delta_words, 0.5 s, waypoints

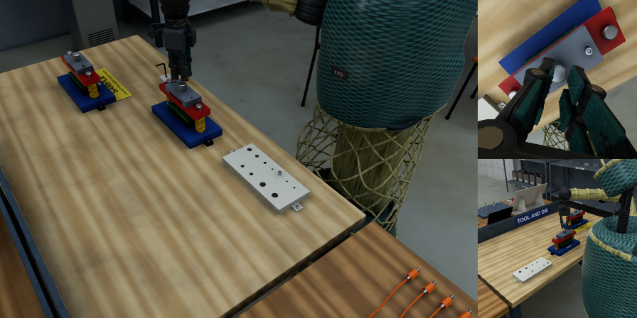R -165 623 1078, 0 100 1, 25 0 97, 18. Base. Camera 1632, 1 67 74, 100 -1 0

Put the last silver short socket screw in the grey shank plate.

R right 133 down 49 near 129 ccw 2 B500500500
